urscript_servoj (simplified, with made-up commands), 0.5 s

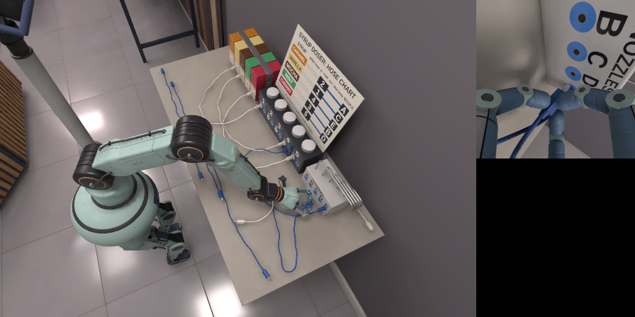R joints 26 53 96 1 -32 17, 653 -334 54, 76 -40 -52, 32 -47 83, 12, tips 0 -15 133, 11 5 132, -13 9 133. Torso joints 316. Base. Camera 246 -564 1086, 20 45 -87, 91 -40 -1
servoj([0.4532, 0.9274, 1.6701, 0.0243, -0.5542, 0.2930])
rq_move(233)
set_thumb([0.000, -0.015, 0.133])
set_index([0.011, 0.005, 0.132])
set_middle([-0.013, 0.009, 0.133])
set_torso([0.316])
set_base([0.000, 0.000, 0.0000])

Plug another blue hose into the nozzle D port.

servoj([0.4430, 0.9481, 1.6451, 0.0605, -0.5491, 0.2616])
rq_move(255)
set_thumb([0.000, -0.010, 0.130])
set_index([0.010, 0.005, 0.132])
set_middle([-0.007, 0.002, 0.127])
set_base([0.000, 0.000, 0.0002])
